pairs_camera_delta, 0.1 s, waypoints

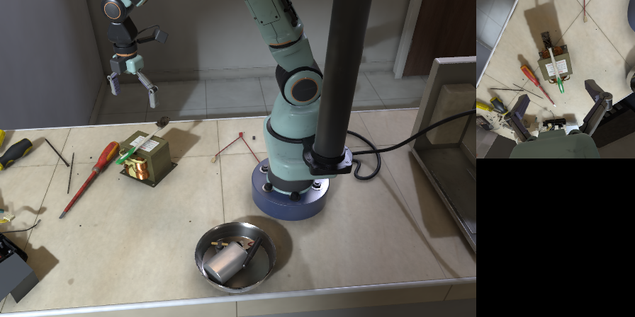R -218 -124 904, 1 77 64, 87 31 -39, 92. Camera 676, -1 -77 -64

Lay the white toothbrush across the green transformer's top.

position x=+0 y=-2 z=-2 rotation rx=-0.1 ry=+0.1 rz=-0.1
